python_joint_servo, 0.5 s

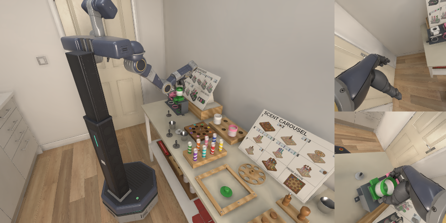R joints 7 50 9 53 29 -111 -100, 558 -199 229, 3 -2 -100, -10 99 -2, 54, tips 14 11 124, 24 79 126, 7 80 126, -10 40 66, -22 39 59. L joints -95 -66 142 122 77 -111 16, 352 368 465, 0 0 -100, -100 0 0, 96, tips 15 12 123, 21 -106 124, 4 -106 125, -13 -107 122, -28 -104 102. Torso joints 741. Base. Camera -565 -930 803, 68 53 -51, 60 -80 -4
right.servo_j([0.122, 0.878, 0.157, 0.922, 0.511, -1.931, -1.742])
right.gripper.move(0.054)
right.move_thumb(0.014, 0.011, 0.124)
right.move_index(0.024, 0.079, 0.126)
right.move_middle(0.007, 0.080, 0.126)
right.move_ring(-0.010, 0.040, 0.066)
right.move_little(-0.022, 0.039, 0.059)
left.servo_j([-1.664, -1.159, 2.475, 2.121, 1.337, -1.932, 0.282])
left.gripper.move(0.096)
left.move_thumb(0.015, 0.012, 0.123)
left.move_index(0.021, -0.106, 0.124)
left.move_middle(0.004, -0.106, 0.125)
left.move_ring(-0.013, -0.107, 0.122)
left.move_little(-0.028, -0.104, 0.102)
torso.move(0.741)
base.move(0.000, 0.000, 0.000)

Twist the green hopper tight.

right.servo_j([0.031, 0.654, 0.286, 1.305, 0.441, -1.713, -1.216])
right.gripper.move(0.036)
right.move_thumb(0.016, 0.035, 0.120)
right.move_index(0.023, 0.067, 0.123)
right.move_middle(0.005, 0.067, 0.122)
right.move_ring(-0.010, 0.040, 0.061)
right.move_little(-0.020, 0.039, 0.056)
left.servo_j([-1.663, -1.158, 2.475, 2.120, 1.336, -1.932, 0.280])
